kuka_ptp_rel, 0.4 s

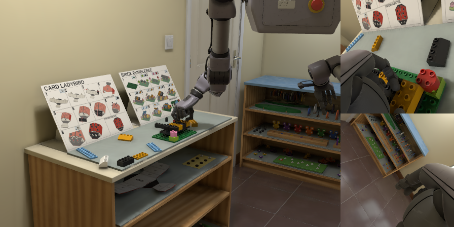R joints -19 6 125 158 68 -166, 377 -259 971, 3 -32 -95, 96 -24 11, 96, tips 15 -12 123, 26 105 124, 5 106 125, -16 106 122, -40 102 103. L joints 20 -1 53 -34 -90 121, 452 367 862, 1 1 -100, 42 -91 0, 15, tips 15 -25 108, 23 -66 109, 5 -45 63, -12 -43 56, -28 -40 50. Torso joints 635. Base. Camera -1301 284 1361, 96 8 -25, 9 -100 1

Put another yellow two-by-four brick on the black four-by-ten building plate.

R: PTP_REL {A1 0.09, A2 -0.10, A3 -0.08, A4 -0.05, A5 -0.04, A6 -0.05}
L: PTP_REL {A1 -0.16, A2 0.09, A3 2.45, A4 0.24, A5 -2.21, A6 -0.70}
L: GRIP(11.6)
L: SET_thumb({thumb_x -0.4, thumb_y 2.3, thumb_z 1.4})
L: SET_index({index_x 0.5, index_y -3.4, index_z 1.4})
L: SET_middle({middle_x 0.0, middle_y 1.2, middle_z 10.0})
L: SET_ring({ring_x -0.1, ring_y 2.1, ring_z 9.2})
L: SET_little({little_x 0.7, little_y 1.7, little_z 8.3})
